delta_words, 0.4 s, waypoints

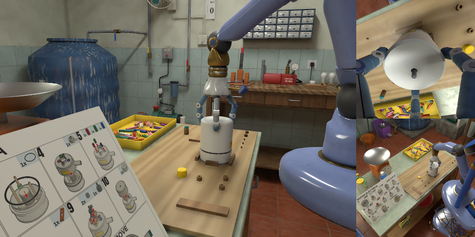R 127 225 851, 1 100 1, -93 1 -36, 98, tips 0 -60 146, 50 27 146, -48 27 146. Base. Camera 371, 0 25 97, 100 -1 0

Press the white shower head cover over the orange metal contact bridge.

R right 1 up 6 tipaway 0 close 14t500540494i450472482m549472480 B500500500
